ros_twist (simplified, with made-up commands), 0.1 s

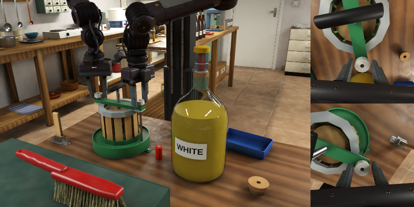R 476 -86 191, 0 0 -100, 50 -86 0, 40. L 475 93 192, 0 0 -100, -97 26 0, 40. Base. Camera 1215 558 511, -82 -45 -36, -47 88 -3

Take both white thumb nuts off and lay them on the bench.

right_twist: {linear: {x: 0.003, y: 0.007, z: 0.006}, angular: {x: 0.00, y: 0.01, z: -2.06}}
right_gripper: {position: 0.040}
left_twist: {linear: {x: 0.001, y: -0.001, z: 0.005}, angular: {x: -0.01, y: 0.00, z: -2.13}}
left_gripper: {position: 0.040}
cmd_vel: {linear: {x: 0.000, y: 0.000}, angular: {z: 0.00}}
